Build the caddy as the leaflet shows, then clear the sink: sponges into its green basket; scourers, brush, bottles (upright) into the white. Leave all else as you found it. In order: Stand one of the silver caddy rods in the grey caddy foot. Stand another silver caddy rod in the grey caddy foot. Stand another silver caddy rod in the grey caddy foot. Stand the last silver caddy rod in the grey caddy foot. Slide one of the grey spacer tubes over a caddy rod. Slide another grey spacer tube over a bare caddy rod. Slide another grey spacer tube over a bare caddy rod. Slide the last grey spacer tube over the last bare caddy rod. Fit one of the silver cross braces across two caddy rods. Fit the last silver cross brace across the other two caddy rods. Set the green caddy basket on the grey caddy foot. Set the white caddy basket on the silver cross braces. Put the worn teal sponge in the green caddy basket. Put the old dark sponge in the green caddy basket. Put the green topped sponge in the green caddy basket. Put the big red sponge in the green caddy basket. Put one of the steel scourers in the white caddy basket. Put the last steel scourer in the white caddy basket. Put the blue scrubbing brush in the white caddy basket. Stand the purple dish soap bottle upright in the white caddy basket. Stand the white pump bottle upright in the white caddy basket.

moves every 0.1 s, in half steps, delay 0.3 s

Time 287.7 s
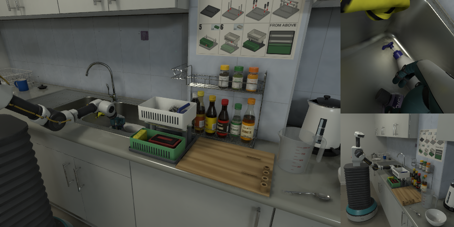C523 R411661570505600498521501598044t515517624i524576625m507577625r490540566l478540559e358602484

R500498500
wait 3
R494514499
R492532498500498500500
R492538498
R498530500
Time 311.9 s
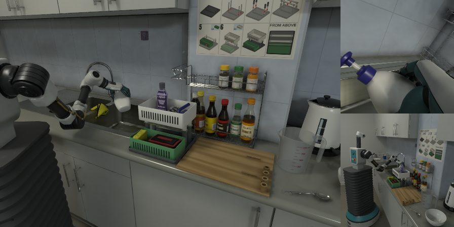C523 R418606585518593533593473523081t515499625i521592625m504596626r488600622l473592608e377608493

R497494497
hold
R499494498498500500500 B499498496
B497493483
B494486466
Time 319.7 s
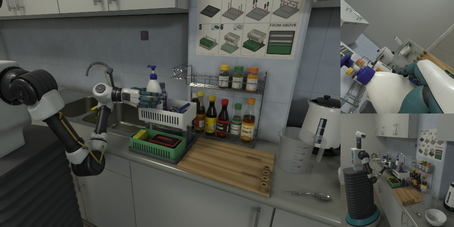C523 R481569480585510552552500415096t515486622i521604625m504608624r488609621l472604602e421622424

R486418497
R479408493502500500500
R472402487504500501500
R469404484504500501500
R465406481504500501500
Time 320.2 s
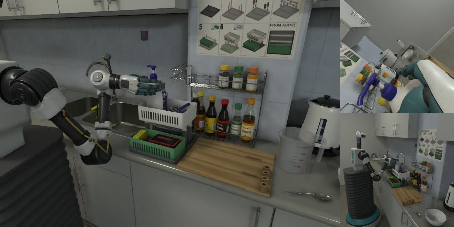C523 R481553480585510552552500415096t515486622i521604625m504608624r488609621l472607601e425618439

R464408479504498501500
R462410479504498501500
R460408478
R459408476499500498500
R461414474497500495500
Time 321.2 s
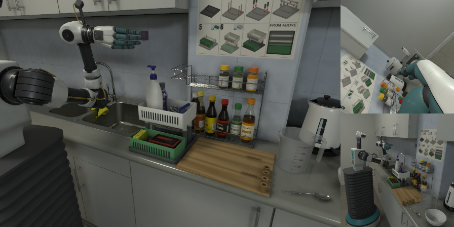C523 R463506470584510553553502415096t515486622i521604625m504608624r488609621l472607601e411576491

hold
hold
hold
R494498499
hold
hold
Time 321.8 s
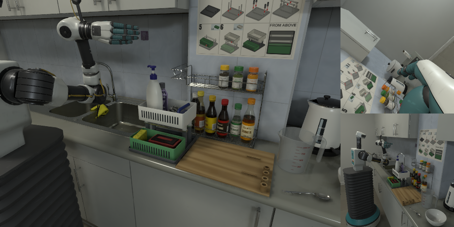C523 R463504469585509552552500415096t515486622i521604625m504608624r488609621l472607601e409574492

hold
hold
hold
hold
hold
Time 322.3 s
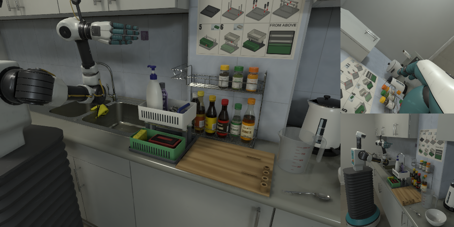C523 R462504469585509552552500415096t515486622i521604625m504608624r488609621l472607601e409574492

hold
hold
hold
hold
hold
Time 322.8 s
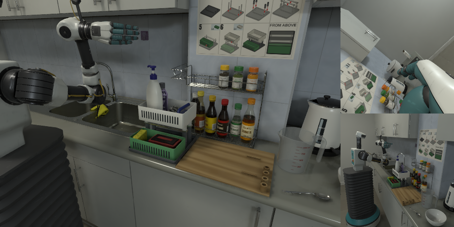C523 R462504469585509552552500415096t515486622i521604625m504608624r488609621l472607601e409574492

done
